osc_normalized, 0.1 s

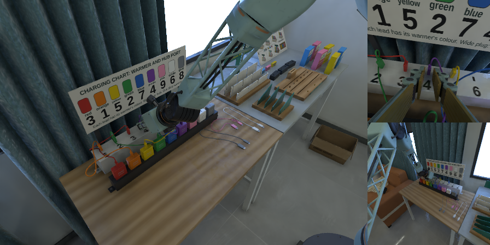R 1001 369 122, 75 1 -66, 1 -100 0, 21. Camera 370 715 744, 55 -51 -66, -69 -72 -2

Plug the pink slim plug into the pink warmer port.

[-0.070, 0.002, 0.058, 0.000, 0.000, 0.000, 0.76]
